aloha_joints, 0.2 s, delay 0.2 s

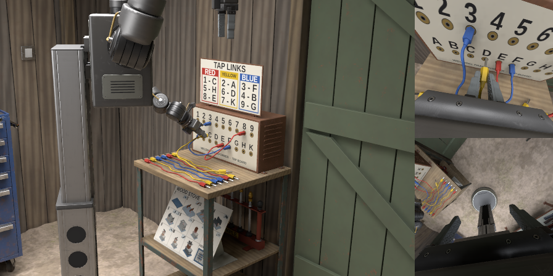R joints 161 9 -124 113 -40 57 -161, 378 -77 1444, 0 0 -100, 0 -100 0, 110. L joints -5 70 -44 104 16 -46 -94, 441 578 941, 67 37 -64, 48 -88 0, 17. Torso joints 930. Base. Camera 1 -1576 1510, 20 94 -26, 98 -21 2
[-0.080, 1.218, -0.766, 1.807, 0.285, -0.808, -1.637, 0.16, 2.809, 0.158, -2.159, 1.975, -0.699, 0.989, -2.810, 1.00, 0.930, 0.000, 0.000, 0.000]

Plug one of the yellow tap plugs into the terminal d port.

[-0.021, 1.092, -0.789, 1.611, 0.286, -0.702, -1.694, 0.00, 2.810, 0.159, -2.158, 1.977, -0.699, 0.988, -2.808, 1.00, 0.930, 0.000, 0.000, 0.000]
